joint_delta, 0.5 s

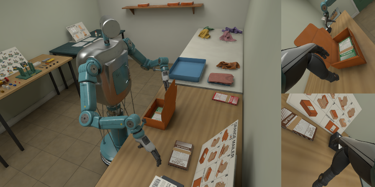R joints 26 42 -11 91 24 -75 31, 528 -446 849, -7 -3 -100, 92 -38 -5, 96, tips 15 -30 112, 21 123 113, 4 124 114. L joints 24 33 -21 120 58 -73 -28, 446 138 917, 19 -10 -98, -41 90 -17, 74, tips 15 -2 125, 21 -91 125, 4 -91 125. Torso joints 316. Base. Camera 824 -1011 1686, -39 74 -55, 91 41 -9

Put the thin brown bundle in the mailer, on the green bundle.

R634421451302421545512500t500499499i500500500m500500500 L500500500498501501499501t501500500i500500500m500500500
